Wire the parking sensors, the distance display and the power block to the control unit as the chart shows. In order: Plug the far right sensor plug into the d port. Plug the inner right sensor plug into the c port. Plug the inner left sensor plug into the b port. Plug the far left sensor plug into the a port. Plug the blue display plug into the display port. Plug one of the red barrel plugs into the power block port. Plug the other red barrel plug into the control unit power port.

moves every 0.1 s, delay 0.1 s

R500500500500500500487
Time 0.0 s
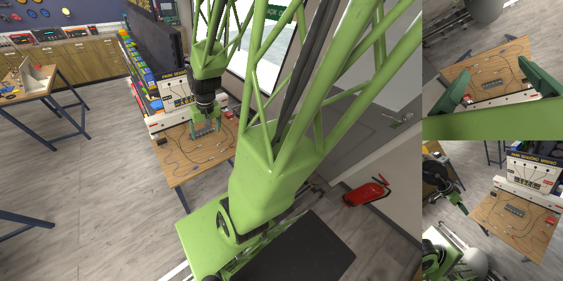C550 R493613354500600500408500461104e521461287

R498500504500501500500
R496500510500502500474
R493501517499503501500
R490501523497504501482
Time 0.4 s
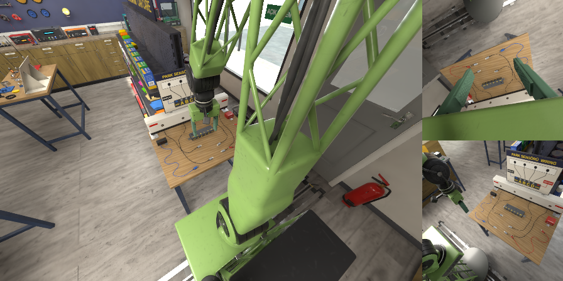C550 R491613358500600499407499463078e519461291

R487501529496505500500
R486501532495506500482
R487500529494506500500
R490500524493505499481
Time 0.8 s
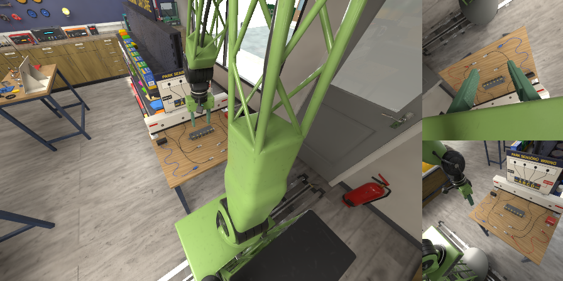C550 R485613371499600491404497472053e513463306

R492501518494504499500
R495501512496503499481
R497500507
R498500504499501500500
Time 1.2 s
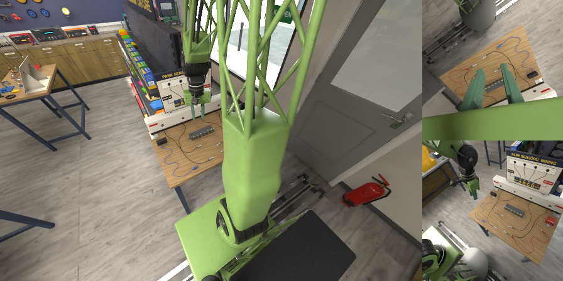C550 R482614378500599484403496476027e510465315

hold
R500500501
hold
hold
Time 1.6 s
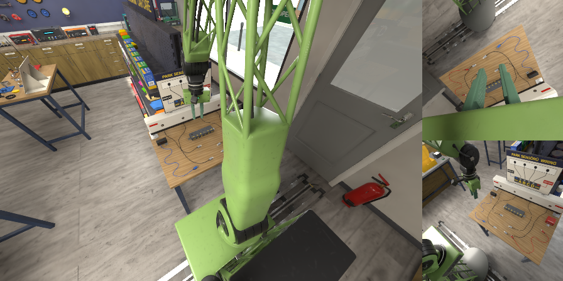C550 R482614378500599484403496477027e510465316

hold
R500503500
R500509500e500509500
R500517500e500518499
R500522499e500522500
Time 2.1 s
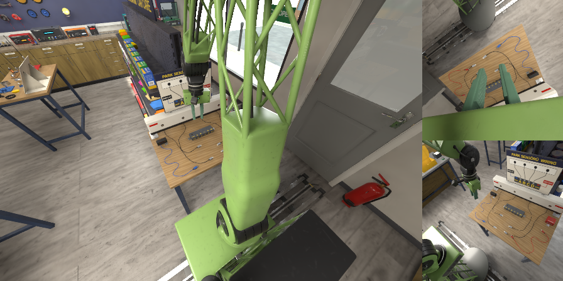C550 R482614378500599484403496477027e510465316

R500526500e498522504
R500524500e498521503
R500520500e500520500
R500518500e500520499
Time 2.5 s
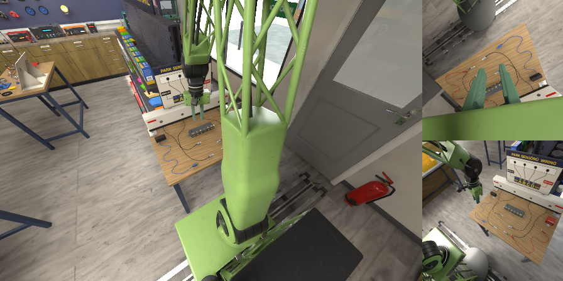C550 R482615378500599484403496477027e509466317

R500518501e500520498
R500513500e502518494
R500505499e502510495
hold
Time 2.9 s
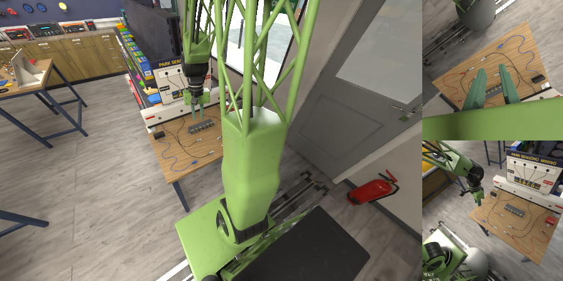C549 R482613378500599484403496477027e510465315

hold
hold
hold
hold
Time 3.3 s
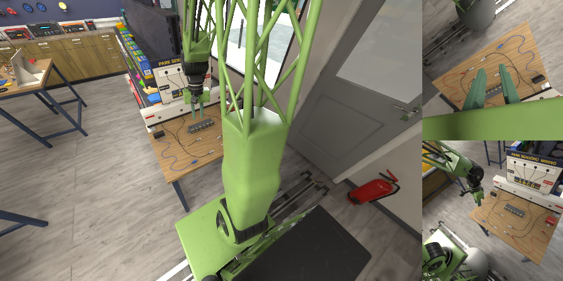C550 R482614378500599484403496477027e510465316

B500504496
B500512489
B500520481
B500528473
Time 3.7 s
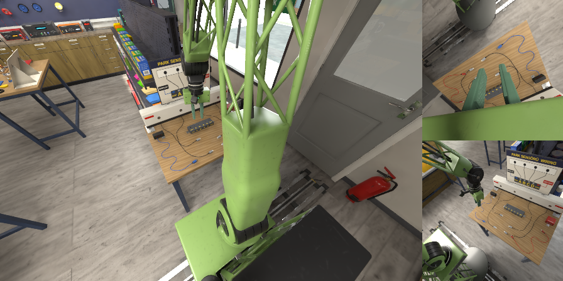C550 R482614378500599484403496477027e511465316

B499535467
B497542461
B496548455
B494553450
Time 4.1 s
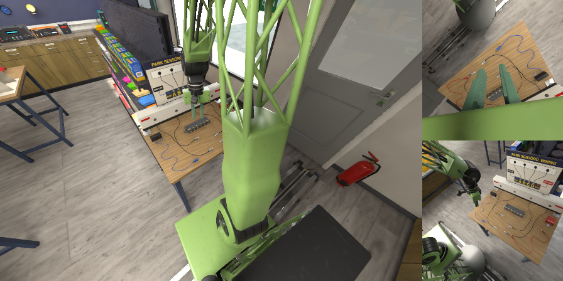C550 R482614378500599484403496477027e511465317

B491558446
B488562443
B485564440
B481565439
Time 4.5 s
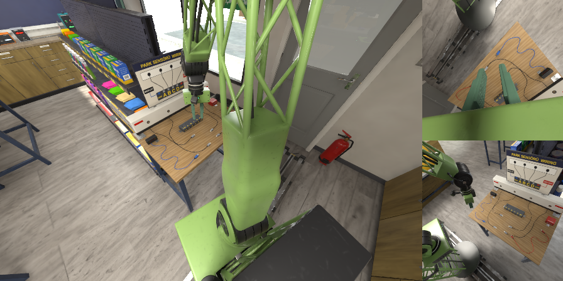C550 R482614378500599484403496477027e510465316

B477565438
B475564438
B473561439
B471557442
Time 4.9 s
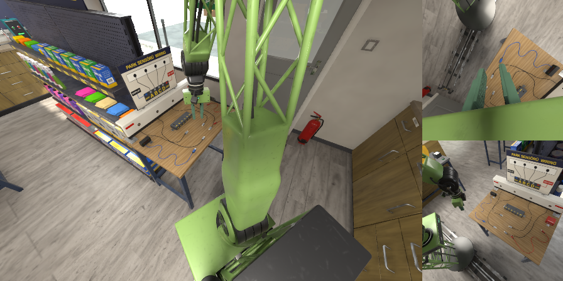C550 R482614378500599484403496477027e510465316

B470552445
B470547449
B471541453
B474535458
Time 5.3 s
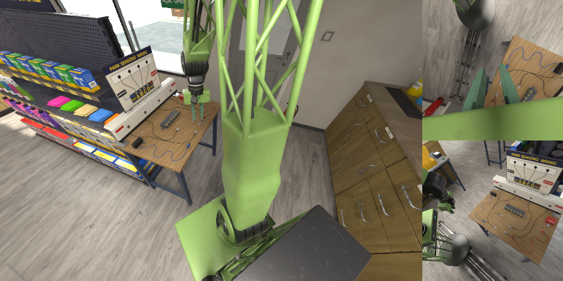C549 R482614378500599484403496477027e510465316

B477529464
B480523471
B484517478
B489511485
